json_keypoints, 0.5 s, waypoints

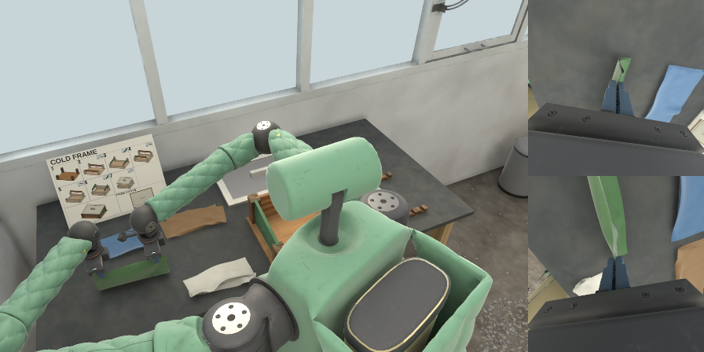R 672 161 104, 7 -3 -100, 92 -38 8, 2. L 741 328 104, 7 -3 -100, 92 -38 8, 3. Base. Camera -295 489 1235, 58 -51 -63, -67 -74 -3
{"right": {"points": [663.0, 164.7, 223.4, 661.4, 165.6, 102.9, 682.0, 157.2, 104.6]}, "left": {"points": [731.8, 331.3, 223.6, 751.2, 324.0, 104.9, 730.3, 332.6, 103.1]}, "base": [0.0, 0.0, 0.000]}

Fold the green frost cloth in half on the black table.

{"right": {"points": [610.1, 187.3, 199.2, 623.9, 181.2, 79.8, 642.0, 173.8, 83.9]}, "left": {"points": [679.4, 353.8, 198.9, 714.2, 339.7, 84.2, 691.2, 349.1, 78.9]}}
